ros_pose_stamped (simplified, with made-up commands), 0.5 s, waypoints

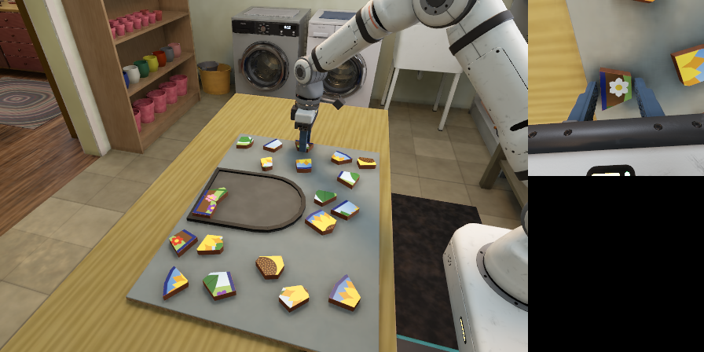R 543 -332 32, 0 0 -100, 3 100 0, 47. Camera 423 511 539, 23 -77 -60, -96 -28 -1
pose: {position: {x: 0.5434, y: -0.3322, z: 0.0319}, orientation: {x: -0.016, y: -1.000, z: -0.002, w: 0.000}}
gripper: {position: 0.0471}

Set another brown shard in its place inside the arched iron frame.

pose: {position: {x: 0.5438, y: -0.3322, z: 0.0410}, orientation: {x: -0.015, y: -1.000, z: -0.002, w: 0.000}}
gripper: {position: 0.0343}
